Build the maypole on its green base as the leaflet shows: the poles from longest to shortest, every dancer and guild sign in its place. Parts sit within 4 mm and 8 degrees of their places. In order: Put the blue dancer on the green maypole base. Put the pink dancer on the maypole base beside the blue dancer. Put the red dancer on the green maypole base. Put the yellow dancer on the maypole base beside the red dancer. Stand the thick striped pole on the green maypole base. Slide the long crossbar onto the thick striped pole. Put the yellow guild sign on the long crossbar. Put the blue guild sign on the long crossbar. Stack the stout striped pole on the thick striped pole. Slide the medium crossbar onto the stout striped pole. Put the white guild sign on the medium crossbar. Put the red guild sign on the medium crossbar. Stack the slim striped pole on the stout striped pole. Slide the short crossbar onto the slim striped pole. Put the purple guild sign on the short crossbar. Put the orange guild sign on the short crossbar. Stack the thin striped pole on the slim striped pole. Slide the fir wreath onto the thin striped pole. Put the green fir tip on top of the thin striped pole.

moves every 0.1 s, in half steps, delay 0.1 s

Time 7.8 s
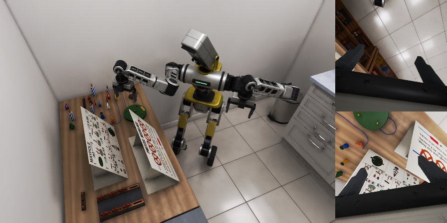C545 R434707489500600500592500460110e499684485 L591708451500600500592500460110e656681461

B543497427
B539498433
B535498441
R500498500 B530498449
B524499459
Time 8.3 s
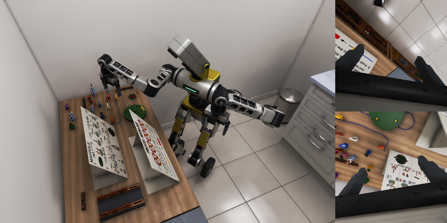C545 R410708506500600500577500436110e470684485 L551708426500600500577500437110e614681416

B518500469
R503498499 L504500502 B512500480
B505500491
R501500498 L504498501
L504498501
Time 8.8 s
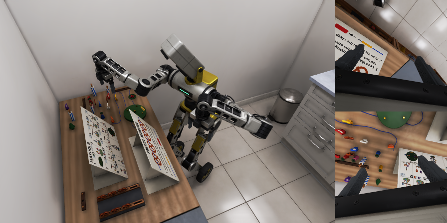C545 R404708512500600500571500430110e464684486 L538708421500600500572500430110e603681408

hold
hold
hold
hold
R499500502
R500498511504500500500
